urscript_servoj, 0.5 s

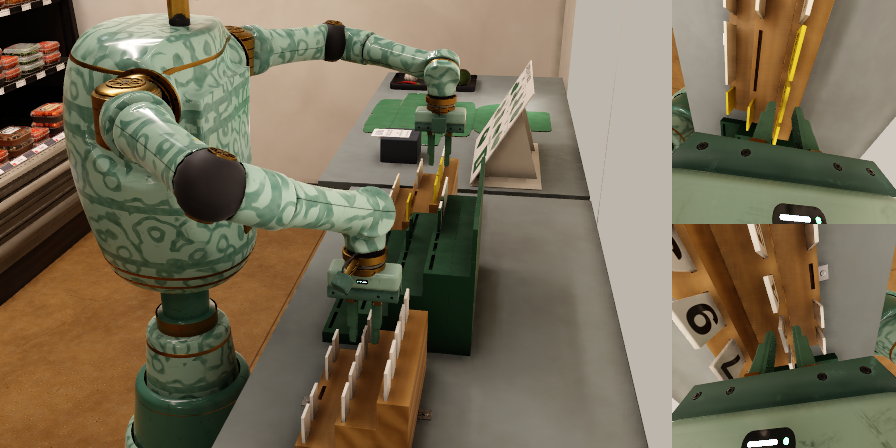R joints 92 51 -113 109 -122 80 -53, 419 -257 105, 0 0 -100, -100 0 0, 24. L joints 88 64 -93 90 -123 99 -94, 477 410 181, 1 0 -100, 100 0 1, 24. Torso joints 416. Base. Camera 610 -1361 778, -19 90 -39, 98 20 -1
servoj([1.6029, 0.8976, -1.9680, 1.8948, -2.1334, 1.3979, -0.9308]) # right
rq_move(200) # right
servoj([1.5378, 1.1143, -1.6150, 1.5662, -2.1453, 1.7207, -1.6444]) # left
rq_move(200) # left
set_torso([0.416])
set_base([0.000, 0.000, 0.0000])

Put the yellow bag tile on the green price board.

servoj([1.6092, 0.8989, -1.9674, 1.8969, -2.1297, 1.4044, -0.9348]) # right
rq_move(255) # right
